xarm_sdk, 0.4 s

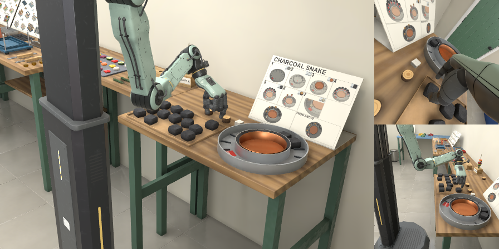R 538 68 71, 0 -1 -100, 20 -98 1, 30, tips 19 23 149, 20 90 150, 8 53 89, -13 49 80. Base. Camera -647 -1196 836, 57 70 -43, 78 -63 3
arm.set_servo_cartesian([538.5, 68.4, 71.2, 179.6, 0.0, 11.7])
arm.set_gripper_position(219)
arm.move_thumb(19.3, 22.7, 148.5)
arm.move_index(19.6, 90.4, 150.1)
arm.move_middle(8.1, 52.7, 89.1)
arm.move_ring(-13.4, 48.7, 79.6)
base.move(0.0, 0.0, 0.0)

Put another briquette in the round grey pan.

arm.set_servo_cartesian([538.7, 68.5, 43.4, 179.6, 0.0, 11.7])
arm.set_gripper_position(249)
arm.move_thumb(19.3, 19.7, 148.6)
arm.move_index(19.5, 92.4, 150.1)
arm.move_middle(8.0, 52.7, 88.8)
arm.move_ring(-13.4, 48.7, 79.7)
